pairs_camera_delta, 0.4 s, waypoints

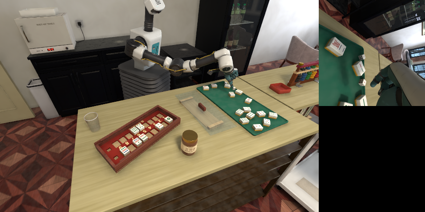R 489 -151 1072, 48 76 43, 29 -60 74, 28, tips 15 17 124, 15 77 126, 7 43 74, -10 40 66, -22 39 59. Base. Camera 611, -3 -80 -60

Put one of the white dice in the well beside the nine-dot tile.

position x=+2 y=+4 z=-2 rotation rx=+0.2 ry=+0.2 rz=+0.0 grip=-1 thumb thumb_x=+0 thumb_y=+0 thumb_z=+0 index index_x=+0 index_y=+0 index_z=+0 middle middle_x=+0 middle_y=+0 middle_z=-1 ring ring_x=+0 ring_y=+0 ring_z=+0 little little_x=+0 little_y=+0 little_z=+0 | base forward=+24 left=-18 turn_left=+7.2
